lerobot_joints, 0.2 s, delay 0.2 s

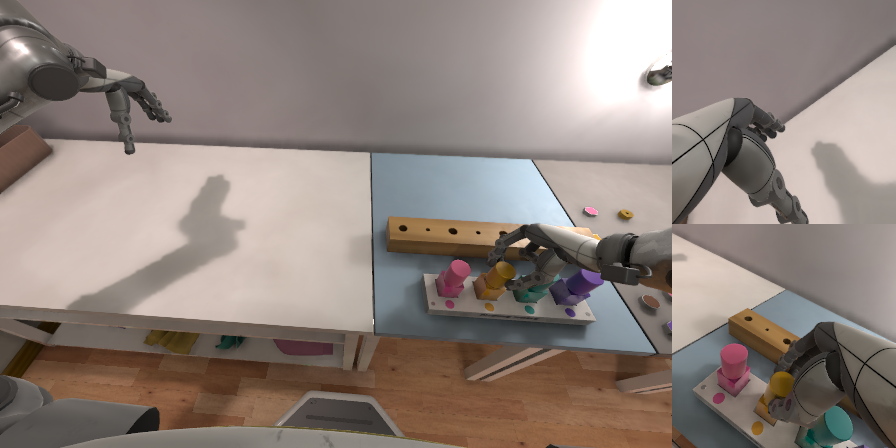R joints 103 108 -124 135 -105 23 -135, 399 -286 107, -7 31 -95, 98 21 0, 31, tips 14 25 134, 26 72 136, 6 74 135, -11 46 61. L joints 35 78 -14 118 68 -82 41, 608 440 235, 0 0 -100, -100 0 0, 104, tips 9 10 133, 25 -112 135, 6 -113 135, -11 -113 131. Torso joints 626. Base. Camera 130 6 540, 64 5 -77, 7 -100 0
{"right_j1.pos": 102.6, "right_j2.pos": 108.3, "right_j3.pos": -124.4, "right_j4.pos": 135.3, "right_j5.pos": -104.7, "right_j6.pos": 23.0, "right_j7.pos": -134.8, "right_grip.pos": 30, "right_thumb_x.pos": 14.4, "right_thumb_y.pos": 25.4, "right_thumb_z.pos": 134.2, "right_index_x.pos": 25.7, "right_index_y.pos": 72.2, "right_index_z.pos": 135.8, "right_middle_x.pos": 6.0, "right_middle_y.pos": 73.7, "right_middle_z.pos": 135.2, "right_ring_x.pos": -11.0, "right_ring_y.pos": 46.2, "right_ring_z.pos": 60.5, "left_j1.pos": 34.5, "left_j2.pos": 78.1, "left_j3.pos": -14.0, "left_j4.pos": 118.0, "left_j5.pos": 67.9, "left_j6.pos": -82.2, "left_j7.pos": 40.7, "left_grip.pos": 100, "left_thumb_x.pos": 8.8, "left_thumb_y.pos": 9.9, "left_thumb_z.pos": 133.1, "left_index_x.pos": 24.9, "left_index_y.pos": -112.5, "left_index_z.pos": 134.8, "left_middle_x.pos": 6.5, "left_middle_y.pos": -112.6, "left_middle_z.pos": 135.3, "left_ring_x.pos": -11.4, "left_ring_y.pos": -113.2, "left_ring_z.pos": 131.3, "t1.pos": 625.7, "forward.pos": 0.0, "left.pos": 0.0, "turn_left.pos": 0.0}

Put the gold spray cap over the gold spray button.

{"right_j1.pos": 102.6, "right_j2.pos": 108.6, "right_j3.pos": -124.4, "right_j4.pos": 135.0, "right_j5.pos": -102.1, "right_j6.pos": 23.0, "right_j7.pos": -138.1, "right_grip.pos": 44, "right_thumb_x.pos": 13.4, "right_thumb_y.pos": 18.1, "right_thumb_z.pos": 133.7, "right_index_x.pos": 24.8, "right_index_y.pos": 82.9, "right_index_z.pos": 134.8, "right_middle_x.pos": 6.0, "right_middle_y.pos": 83.4, "right_middle_z.pos": 135.3, "right_ring_x.pos": -11.0, "right_ring_y.pos": 44.2, "right_ring_z.pos": 65.5, "left_j1.pos": 34.5, "left_j2.pos": 78.1, "left_j3.pos": -14.0, "left_j4.pos": 118.0, "left_j5.pos": 67.9, "left_j6.pos": -82.2, "left_j7.pos": 40.7, "left_grip.pos": 100, "left_thumb_x.pos": 8.8, "left_thumb_y.pos": 9.9, "left_thumb_z.pos": 133.1, "left_index_x.pos": 24.9, "left_index_y.pos": -112.5, "left_index_z.pos": 134.8, "left_middle_x.pos": 6.5, "left_middle_y.pos": -112.6, "left_middle_z.pos": 135.3, "left_ring_x.pos": -11.4, "left_ring_y.pos": -113.2, "left_ring_z.pos": 131.3, "t1.pos": 625.7, "forward.pos": 0.0, "left.pos": -0.2, "turn_left.pos": 0.0}
